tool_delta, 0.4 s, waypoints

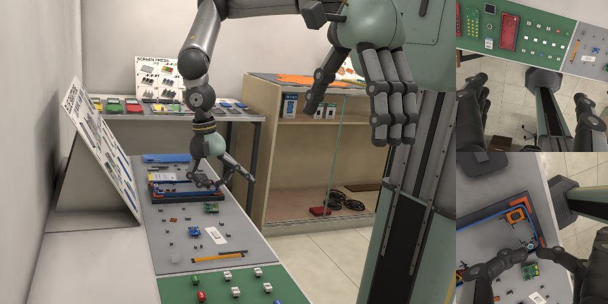R -3 389 914, 22 98 -5, 98 -22 3, 10, tips 0 -15 129, 23 98 133, 0 13 131, -23 102 129. L 163 92 482, 0 100 0, -45 0 90, 126, tips 0 76 145, 23 -74 147, 0 -74 147, -23 -74 147. Base. Camera 1282, 3 30 95, 100 -9 0

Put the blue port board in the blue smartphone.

R492501491501500499506t500495500i500505495m500505500r500500500 L500500500500500500500 B500500500
